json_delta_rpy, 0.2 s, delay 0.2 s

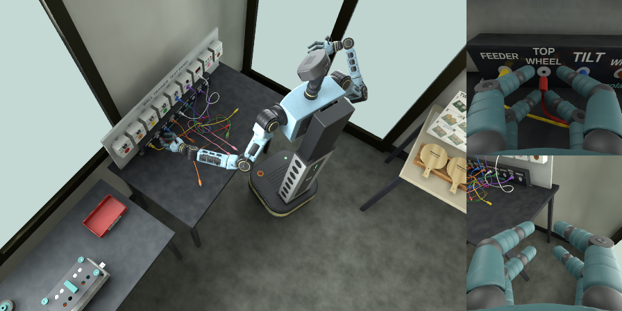R 405 -357 254, 58 70 -42, 77 -64 0, 22, tips 19 -19 131, 19 19 131, -19 19 131, -19 -19 131. L 448 668 65, 89 38 -24, 39 -92 0, 25, tips 19 22 131, 19 -19 131, -19 -10 132, -19 7 131. Base. Camera -544 887 1731, 37 -27 -89, -55 -84 3

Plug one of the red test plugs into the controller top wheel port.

{"left": {"position": {"x": 3.1, "y": 0.6, "z": 0.2}}}
